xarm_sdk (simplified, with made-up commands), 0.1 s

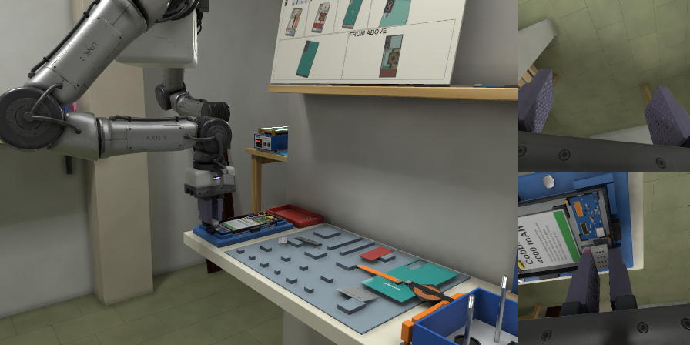R 120 -261 39, 0 0 -100, -86 -50 0, 13. L 140 235 49, 0 0 -100, 0 100 0, 94. Base. Camera 122 -1128 314, 11 97 -21, 99 -11 1
right.set_servo_cartesian([120.3, -261.4, 38.9, 180.0, 0.2, -59.8])
right.set_gripper_position(121)
left.set_servo_cartesian([139.9, 235.1, 48.7, 180.0, 0.0, 180.0])
left.set_gripper_position(850)
base.move(0.0, 0.0, 0.0)

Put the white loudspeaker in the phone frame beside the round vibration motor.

right.set_servo_cartesian([119.9, -261.8, 37.9, 180.0, 0.3, -59.9])
right.set_gripper_position(94)
left.set_servo_cartesian([140.0, 235.0, 48.8, 180.0, 0.0, 180.0])
